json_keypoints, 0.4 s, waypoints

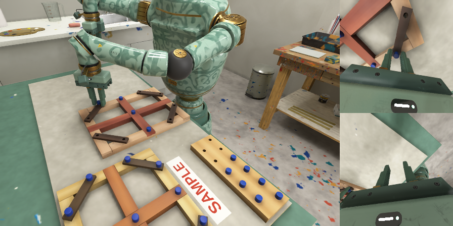R 387 -279 139, 0 -1 -100, -84 -55 0, 36. L 575 10 49, 0 -1 -100, 54 -84 1, 23. Base. Camera 839 612 454, -59 -54 -60, -68 73 1
{"right": {"points": [386.4, -277.9, 259.3, 410.3, -263.4, 139.3, 363.4, -293.9, 139.3]}, "left": {"points": [574.4, 11.1, 168.9, 586.3, -8.1, 49.1, 562.8, 28.2, 48.7]}, "base": [0.0, 0.0, 0.000]}

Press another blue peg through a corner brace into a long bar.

{"right": {"points": [386.0, -277.9, 259.9, 410.0, -263.2, 139.9, 363.0, -293.7, 139.8]}, "left": {"points": [574.4, 10.9, 171.4, 587.5, -10.4, 51.6, 561.1, 30.2, 51.3]}, "base": [0.0, 0.2, 0.000]}
